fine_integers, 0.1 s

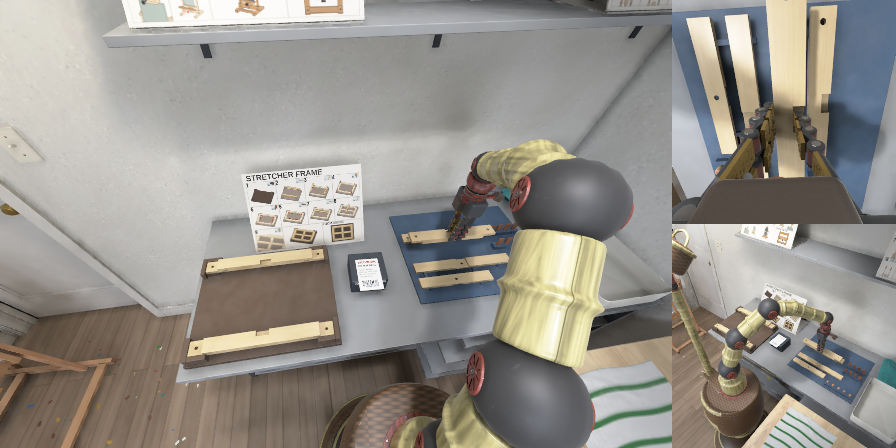R 626 -226 922, 0 0 -100, 99 11 0, 23. Base. Camera 56 188 1615, 66 0 -75, -1 -100 0
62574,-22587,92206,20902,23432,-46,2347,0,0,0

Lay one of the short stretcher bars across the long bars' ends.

61608,-18604,93917,21773,22559,46,0,20,2,-1
